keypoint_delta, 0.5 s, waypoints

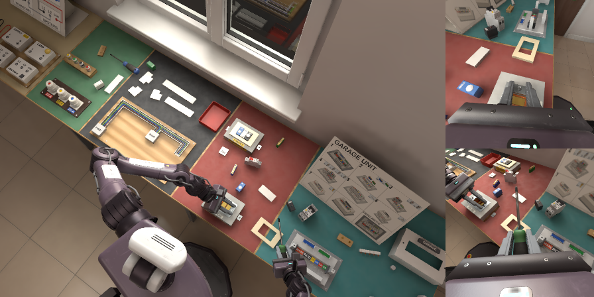R 232 1342 144, -8 71 70, 99 0 11, 26. L 43 1453 320, 69 65 -30, -40 0 -92, 24. Base. Camera 1508, 0 92 38, 100 -1 0

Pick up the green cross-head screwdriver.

R490483536532516487479523471 L507450506498500496501499505 B500500500
